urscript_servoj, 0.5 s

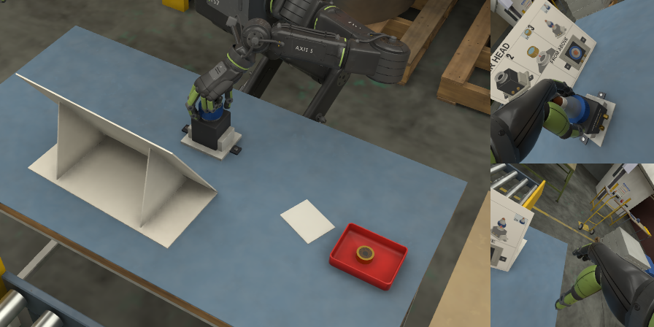R joints 120 28 -78 65 -99 95 -144, 581 -178 1192, 0 0 -100, 100 0 0, 96, tips 15 -12 123, 21 106 124, 4 106 125, -13 107 122, -28 104 102. L joints 129 77 -111 132 87 -66 35, 391 245 973, 0 0 -100, -92 39 0, 63, tips 15 -8 124, 24 -86 125, 6 -86 125, -10 -40 66, -21 -39 60. Torso joints 319. Base. Camera 1202 1122 2069, -50 -46 -73, -70 71 2
servoj([2.0858, 0.4896, -1.3670, 1.1399, -1.7351, 1.6519, -2.5086]) # right
rq_move(0) # right
set_thumb([0.015, -0.012, 0.123]) # right
set_index([0.021, 0.106, 0.124]) # right
set_middle([0.004, 0.106, 0.125]) # right
set_ring([-0.013, 0.107, 0.122]) # right
set_little([-0.028, 0.104, 0.102]) # right
servoj([2.2483, 1.3368, -1.9410, 2.3003, 1.5222, -1.1465, 0.6126]) # left
rq_move(87) # left
set_thumb([0.015, -0.008, 0.124]) # left
set_index([0.024, -0.086, 0.125]) # left
set_middle([0.006, -0.086, 0.125]) # left
set_ring([-0.010, -0.040, 0.066]) # left
set_little([-0.021, -0.039, 0.060]) # left
set_torso([0.319])
set_base([0.000, 0.000, 0.0000])

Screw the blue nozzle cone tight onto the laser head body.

servoj([2.0849, 0.4905, -1.3671, 1.1414, -1.7355, 1.6511, -2.5079]) # right
servoj([2.2974, 0.9686, -1.9960, 2.3601, 1.3783, -1.6487, 1.8990]) # left
set_middle([0.006, -0.087, 0.125]) # left
set_ring([-0.010, -0.041, 0.066]) # left
